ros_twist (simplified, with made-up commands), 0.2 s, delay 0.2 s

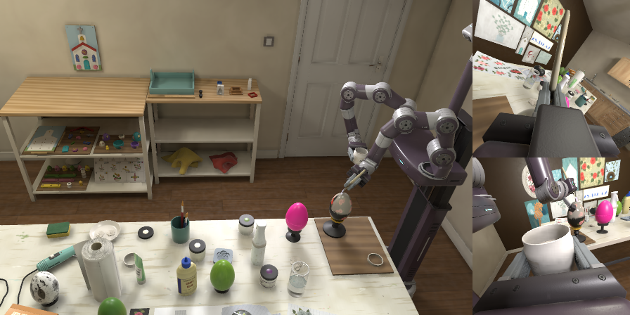R 296 -72 197, 16 99 -3, 99 -16 1, 73. L 489 267 304, 71 71 1, 66 -66 36, 11. Base. Camera 1141 1534 1407, -9 -80 -59, -100 8 5

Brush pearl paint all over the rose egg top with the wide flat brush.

right_twist: {linear: {x: 0.000, y: 0.000, z: 0.000}, angular: {x: 0.00, y: 0.00, z: 0.00}}
right_gripper: {position: 0.063}
left_twist: {linear: {x: -0.042, y: 0.036, z: 0.053}, angular: {x: -0.25, y: -0.28, z: 0.08}}
left_gripper: {position: 0.000}
cmd_vel: {linear: {x: 0.000, y: 0.000}, angular: {z: 0.00}}
